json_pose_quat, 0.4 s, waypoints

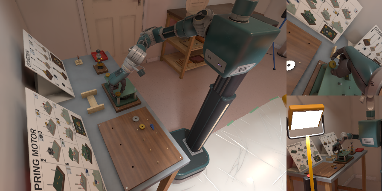R 528 -123 97, 1 0 -100, 100 5 1, 16, tips 6 25 125, 24 68 126, 7 44 69, -10 41 62, -22 41 56. Base. Camera 658 471 671, -30 -65 -70, -93 36 7
{"arm": {"position": [0.528, -0.123, 0.097], "rotation": [0.003, 0.687, 0.726, 0.001], "gripper": 0.016, "thumb": [0.006, 0.025, 0.125], "index": [0.024, 0.068, 0.126], "middle": [0.007, 0.044, 0.069], "ring": [-0.010, 0.041, 0.062], "little": [-0.022, 0.041, 0.056]}, "base": [0.000, 0.000, 0.000]}

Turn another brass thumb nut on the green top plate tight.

{"arm": {"position": [0.528, -0.124, 0.097], "gripper": 0.000, "thumb": [0.007, 0.043, 0.123], "index": [0.025, 0.049, 0.122], "little": [-0.021, 0.041, 0.055]}, "base": [0.000, 0.000, -0.001]}
